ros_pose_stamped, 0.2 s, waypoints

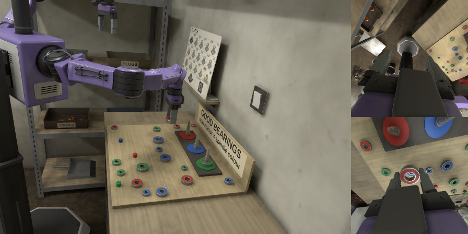R 453 -467 995, -1 1 -100, -59 -81 0, 51. L 492 50 1317, 0 0 -100, 0 -100 0, 94. Base. Camera -412 -1122 1481, 74 54 -40, 62 -78 11
right_pose: {position: {x: 0.4534, y: -0.4673, z: 0.9948}, orientation: {x: -0.951, y: 0.308, z: 0.004, w: 0.002}}
right_gripper: {position: 0.0508}
left_pose: {position: {x: 0.4919, y: 0.0502, z: 1.3165}, orientation: {x: -1.000, y: 0.000, z: -0.001, w: 0.000}}
left_gripper: {position: 0.0940}
base: {forward: 0.0000, left: 0.0000, turn_left: 0.000}

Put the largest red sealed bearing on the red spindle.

right_pose: {position: {x: 0.5147, y: -0.4942, z: 0.9994}, orientation: {x: -0.952, y: 0.307, z: -0.002, w: -0.001}}
right_gripper: {position: 0.0404}
left_pose: {position: {x: 0.4920, y: 0.0503, z: 1.3159}, orientation: {x: -1.000, y: 0.000, z: 0.000, w: 0.000}}
base: {forward: 0.0000, left: 0.0000, turn_left: 0.001}
